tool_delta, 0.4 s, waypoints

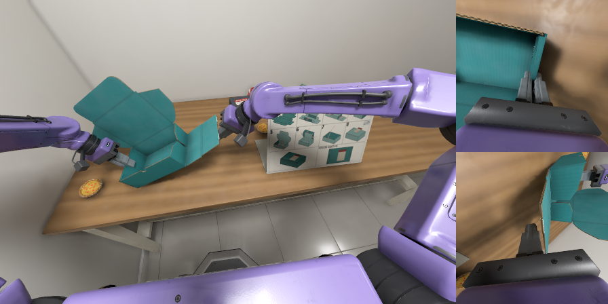R -31 366 368, -60 77 20, -79 -60 -10, 0. L -380 488 333, 49 87 5, -87 49 -10, 9. Base. Camera 542, 0 78 63, 100 0 0

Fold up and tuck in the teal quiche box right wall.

R503505511491500503520 L500492501484500500491 B500500500
